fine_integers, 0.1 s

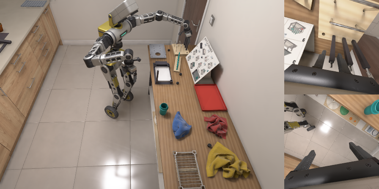R 420 -370 282, 0 0 -100, 97 -23 0, 110. L 564 572 146, 28 20 -94, -58 82 0, 36. Base. Camera 1000 -1190 1238, -32 57 -76, 85 52 3
42018,-37049,28218,24594,19538,-44,11000,56425,57204,14607,-8471,26752,1537,3647,0,0,0

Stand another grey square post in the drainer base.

42004,-37075,28239,24595,19537,-41,11000,56408,57167,14599,-8467,26741,1544,3647,-2,0,1
